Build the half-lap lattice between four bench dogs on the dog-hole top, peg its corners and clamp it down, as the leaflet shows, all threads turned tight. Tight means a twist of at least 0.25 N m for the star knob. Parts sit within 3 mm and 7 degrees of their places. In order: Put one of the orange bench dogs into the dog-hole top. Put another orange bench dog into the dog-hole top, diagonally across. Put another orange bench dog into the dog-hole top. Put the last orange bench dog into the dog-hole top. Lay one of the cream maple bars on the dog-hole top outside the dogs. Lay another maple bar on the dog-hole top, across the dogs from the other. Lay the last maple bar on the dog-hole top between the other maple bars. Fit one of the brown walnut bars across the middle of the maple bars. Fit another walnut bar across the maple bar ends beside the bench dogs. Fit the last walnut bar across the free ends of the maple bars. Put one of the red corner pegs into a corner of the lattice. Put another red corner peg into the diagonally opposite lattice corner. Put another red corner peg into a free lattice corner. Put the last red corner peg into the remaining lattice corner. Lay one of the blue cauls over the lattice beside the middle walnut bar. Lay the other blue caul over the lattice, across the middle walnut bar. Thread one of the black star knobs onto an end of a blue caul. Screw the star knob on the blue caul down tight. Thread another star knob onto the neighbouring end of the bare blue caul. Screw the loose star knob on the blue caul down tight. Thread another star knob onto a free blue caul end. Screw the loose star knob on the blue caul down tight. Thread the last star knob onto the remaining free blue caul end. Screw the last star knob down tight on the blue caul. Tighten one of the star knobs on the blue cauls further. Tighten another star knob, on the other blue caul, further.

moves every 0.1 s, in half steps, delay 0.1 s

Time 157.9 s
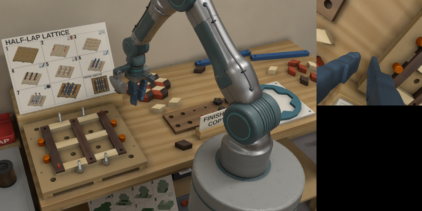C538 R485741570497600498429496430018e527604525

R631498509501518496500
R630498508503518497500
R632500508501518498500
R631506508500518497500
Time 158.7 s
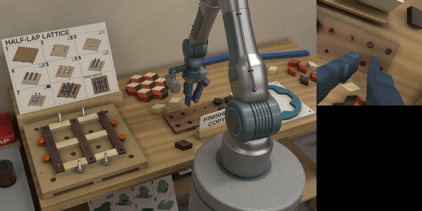C538 R539745574498600499413498452018e554597531

R539546503501506498500
R515534501
R503516499
R501502498501500498500
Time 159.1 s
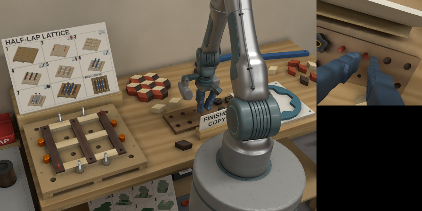C538 R550754575499600500410499456018e559602539

hold
R499498497
R499502497
R499512497
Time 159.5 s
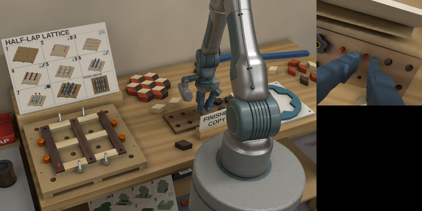C538 R550755575500600500410500456018e558603539

R499524497
R499532497
R501532498
R503524499
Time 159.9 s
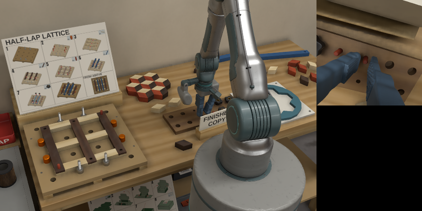C538 R550759575500600500410500456018e557606543

R504514500
R504506500
hold
hold
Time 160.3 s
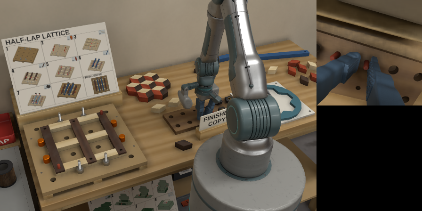C538 R550764575500600500410500456018e557609546

hold
R501498498500500500490
hold
hold
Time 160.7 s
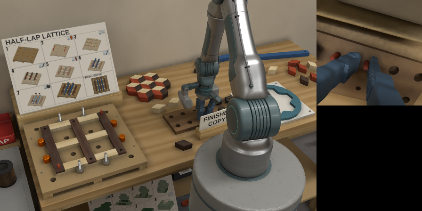C538 R550764575500600500410500456017e557609546

hold
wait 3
R499498497
R497498496
hold
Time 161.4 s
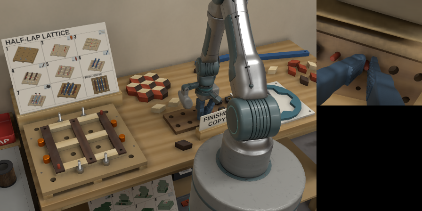C538 R551764575500600500410500456009e557609546

hold
R499488497
R497474496
R497452496
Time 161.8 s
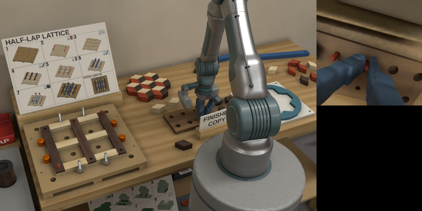C538 R550764575500600500410500456009e557609545

R495434493
R473424478
R447426458
R420444441
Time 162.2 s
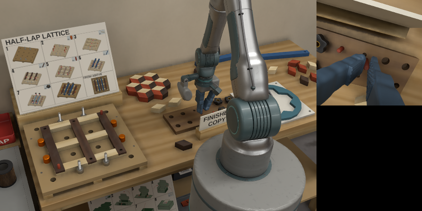C538 R548751573499600500410500456009e558600535

R405464429499500502500
R399482424
R399490424
R400496422498500504500
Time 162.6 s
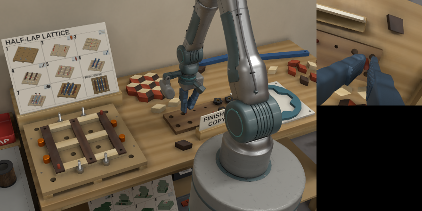C538 R529742560500600500410500456009e548592522

R398498421
R398498421497500505500
R397498423
R399500424
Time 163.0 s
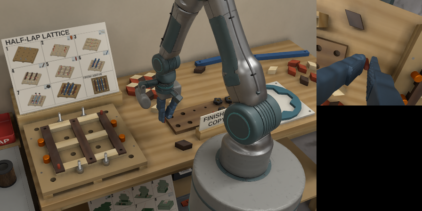C538 R507742543498600500410499456009e536592512

R399502424496500503500
R399504424
R403510426497500505500
R416518435
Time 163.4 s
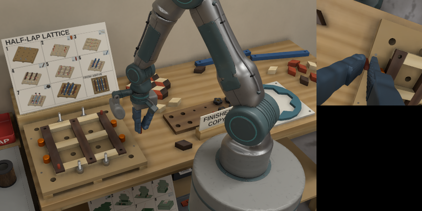C538 R486742527498600499410498456009e525594503

R436526449
R461528470
R482526487
R495514496
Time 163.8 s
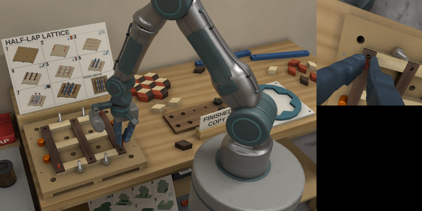C538 R471747516497600499410496456009e514599499

R501504498
hold
hold
hold
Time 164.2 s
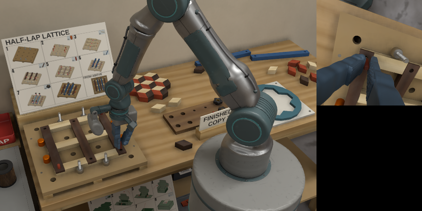C538 R470749515496600498410496456009e513600499

hold
R504496502
hold
hold
hold
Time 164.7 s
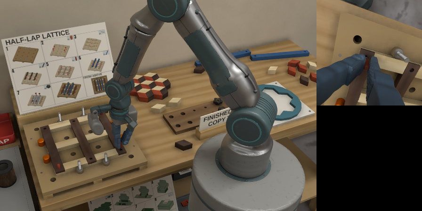C538 R471749516496600498410495456009e513600499

R504500500
R505502498497500501500
R505504498
R504506500
R503506499
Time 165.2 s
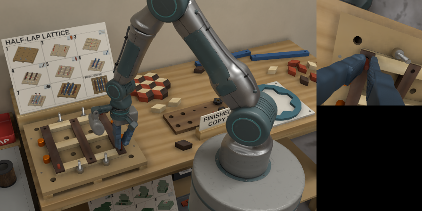C538 R471750516496600497410495456009e513601500

R503506499
R503506499
R503506499
R503506499
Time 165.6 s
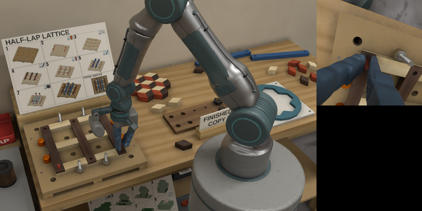C538 R471752516496600497410495456009e511602501

R503506499
R503506499
R503506499
R503504499
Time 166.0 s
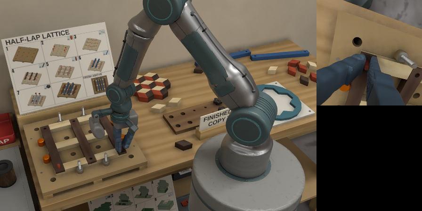C538 R471754516496600497410495456009e510603501

hold
hold
hold
R503498499499500502509
hold
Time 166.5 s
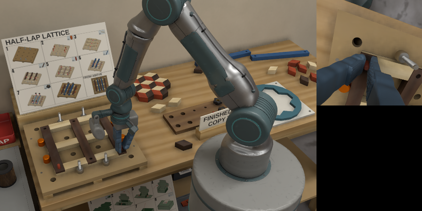C538 R471755516496600497410495456009e510604502

hold
hold
R501498498
R499498497
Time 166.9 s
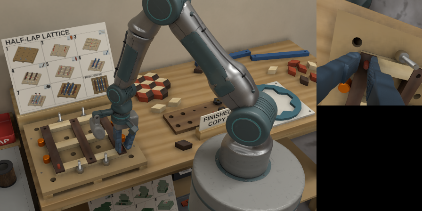C538 R471755516495600497410494456018e510604502

R497496496
hold
hold
hold
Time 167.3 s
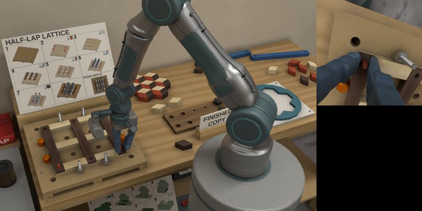C538 R470755515495600497410494456018e509604501

R503486499
R504472500500502500500
R507458504
R517450511500506500500
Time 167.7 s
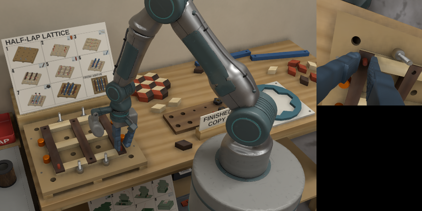C538 R471751516495600497410494457018e511602501

R543450530501518498500
R574460550499530497500
R594474566499540497500
R602486574499544497500
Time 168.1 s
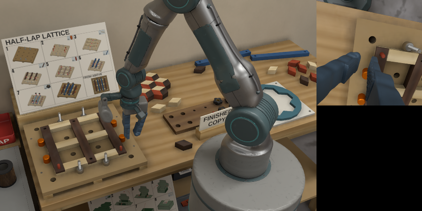C538 R482742524495600497404494472018e522595502

R605494575501544496500
R606498574501544496500
R605500572500544496500
R606500576502544496500
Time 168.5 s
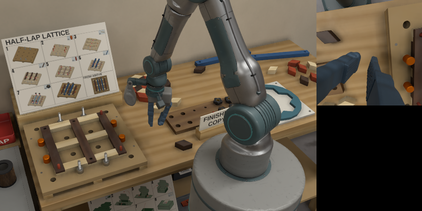C538 R501741538496600497400496501018e534592510

R607498575502544496500
R606498573501544496500
R606500574501544496500
R605500576502544495500
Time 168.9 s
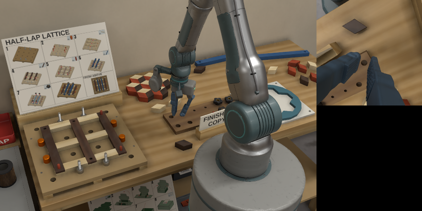C538 R525741556497600498407498537018e546592519

R604502577502546495500
R605506575502546495500
R604516573502544496500
R597526571502540496500
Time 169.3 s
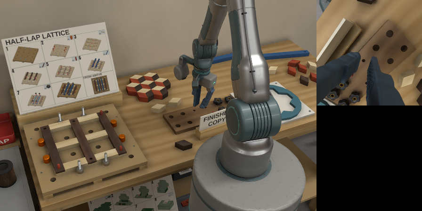C538 R545742570498600499422499562018e558594528

R580540556502534496500
R558550540503524497500
R530544520503514497500
R511532508
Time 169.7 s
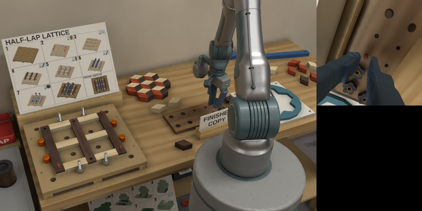C538 R563752583499600499441500581018e567601539

R500514500
hold
R500498497
hold
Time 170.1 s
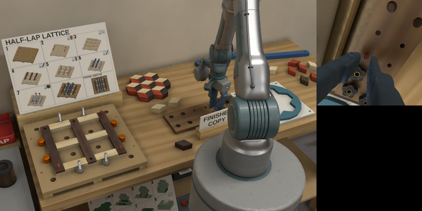C538 R563754584500600500442500581018e567604542

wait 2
R497498498
hold
R498498496
hold
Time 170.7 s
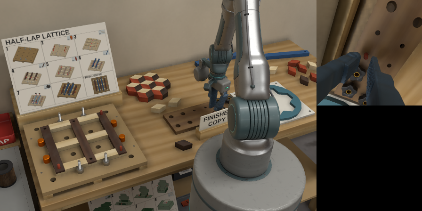C538 R563755584500600500442500581018e567605543

hold
hold
R497512498
R495526496
R497534498
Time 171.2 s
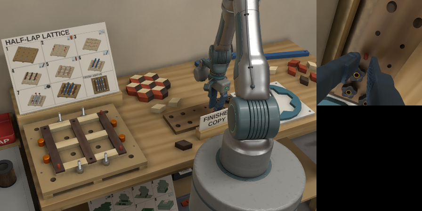C538 R563756584500600500442500581018e567605543

R500532497502500501500
R502524494
R503514492
R502506494
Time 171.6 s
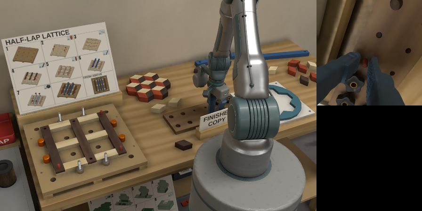C538 R563763584500600500442500581018e566610548

hold
R500498497
R500498497500500500490
hold
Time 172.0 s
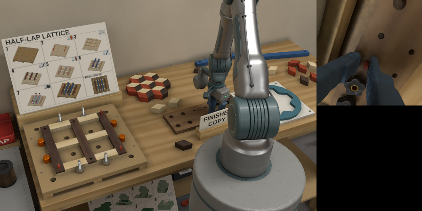C538 R563764583500600500442500581018e567611549

hold
hold
hold
hold
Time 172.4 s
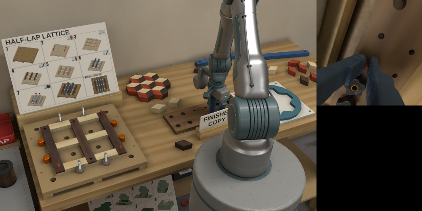C538 R563764583500600500442500581009e567611549

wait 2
R500486497
R500470497
R497448498
R489432495500496500500
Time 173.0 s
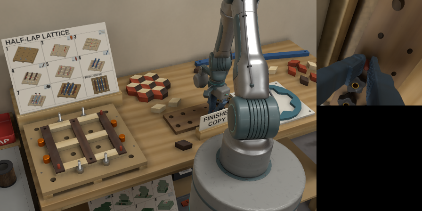C538 R563761583500600500442500581009e567609547

R461424489500486500500
R427426481500476500500
R397444475498466499500
R382466471497458500500
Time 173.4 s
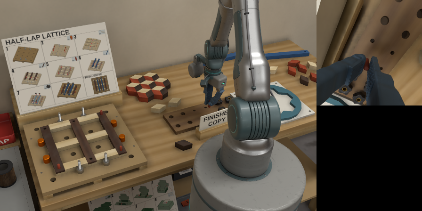C538 R555746581500600500434499575009e563599535

R376482468499454501500
R375490469500454503500
R373496469498456504500
R373500467498456504500
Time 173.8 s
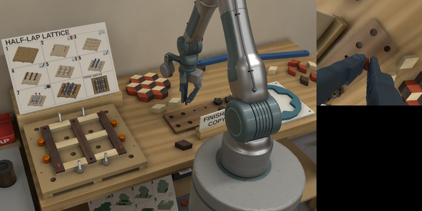C538 R529741575500600500413500550009e549596528

R372500468499454503500
R373500469499454503500
R374500467499456502500
R374500469499456504500
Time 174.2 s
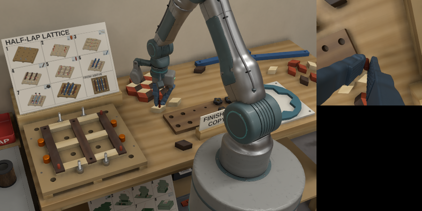C538 R502741568500600499402500519009e535599525

R374500469498454504500
R375500469498454504500
R374500468498454504500
R373500469499456504500
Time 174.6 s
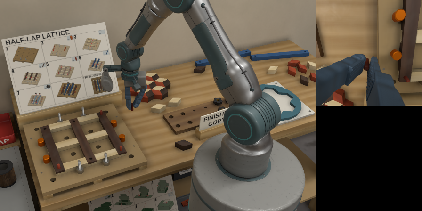C538 R478742563500600498401499489009e521605521

R376500470499456504500
R377498470499454504500
R375498471498454504500
R375500470500456504500
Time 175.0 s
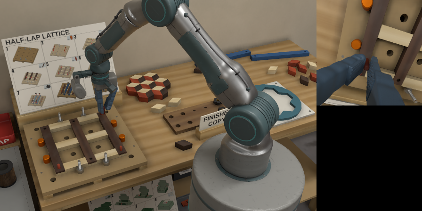C538 R447742555499600497412498453009e507614517

R376500470500456504500
R376500471499456504500
R377502472499456504500
R381508472498456504500
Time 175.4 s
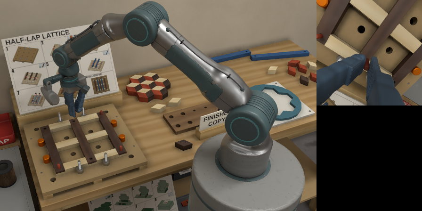C538 R420742548499600496432496427009e494629513

R398518473501462504500
R419528479501470504500
R452528488500482504500
R480526496499492503500
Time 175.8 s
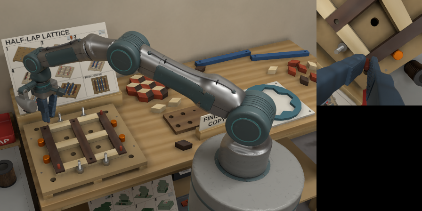C538 R397745543499600495455495411009e482652511

R498512501
R503504501501500502500
hold
hold
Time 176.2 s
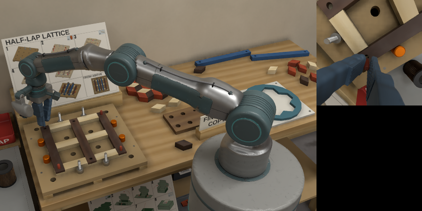C538 R394749542498600495459495409009e481659511

hold
hold
R506496499
R511494500
hold
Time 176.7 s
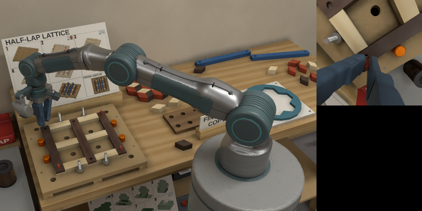C538 R394749542498600495459495409009e481659511

hold
hold
R504498498
R505500498499500498500
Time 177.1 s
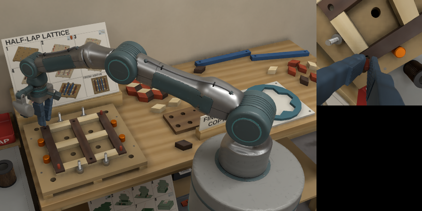C538 R395749543498600495459495409009e481658511

R505502498
R505506498499498498500
R504504498
R504506498
